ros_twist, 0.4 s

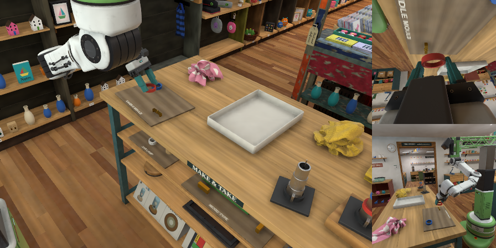R 615 348 116, 22 -52 -82, 92 39 0, 57. Base. Camera 86 -628 757, 48 63 -61, 82 -58 4

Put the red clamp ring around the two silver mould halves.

twist: {linear: {x: 0.046, y: -0.236, z: 0.033}, angular: {x: -0.01, y: 0.01, z: -0.24}}
gripper: {position: 0.049}
cmd_vel: {linear: {x: 0.000, y: 0.000}, angular: {z: 0.000}}
